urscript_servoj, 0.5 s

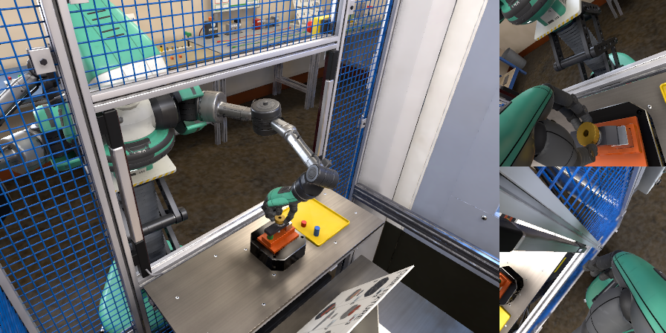R joints 107 58 -32 139 -58 109 -7, 281 -107 378, 18 79 -58, 35 -60 -72, 96, tips 15 -12 123, 21 106 124, 4 106 125, -13 107 122, -28 104 102. L joints 106 34 -100 52 126 -113 -130, 543 253 134, 0 -1 -100, 89 46 -1, 25, tips 15 -26 124, 24 -66 125, 6 -66 125, -10 -42 56, -22 -42 51. Torso joints 191. Base. Camera 1100 -258 821, -67 48 -56, 57 82 2
servoj([1.8667, 1.0066, -0.5608, 2.4262, -1.0139, 1.8958, -0.1251]) # right
rq_move(0) # right
set_thumb([0.015, -0.012, 0.123]) # right
set_index([0.021, 0.106, 0.124]) # right
set_middle([0.004, 0.106, 0.125]) # right
set_ring([-0.013, 0.107, 0.122]) # right
set_little([-0.028, 0.104, 0.102]) # right
servoj([1.8565, 0.5981, -1.7368, 0.9152, 2.1931, -1.9738, -2.2669]) # left
rq_move(189) # left
set_thumb([0.015, -0.026, 0.124]) # left
set_index([0.024, -0.066, 0.125]) # left
set_middle([0.006, -0.066, 0.125]) # left
set_ring([-0.010, -0.042, 0.056]) # left
set_little([-0.022, -0.042, 0.051]) # left
set_torso([0.191])
set_base([0.000, 0.000, 0.0000])

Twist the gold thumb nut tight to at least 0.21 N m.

servoj([1.8544, 0.6013, -1.7338, 0.9155, 2.1981, -1.9650, -2.2360]) # left
rq_move(182) # left
set_thumb([0.015, -0.025, 0.124]) # left
set_index([0.024, -0.068, 0.125]) # left
set_middle([0.006, -0.068, 0.125]) # left
set_ring([-0.011, -0.043, 0.056]) # left
set_base([0.000, 0.000, -0.0001])
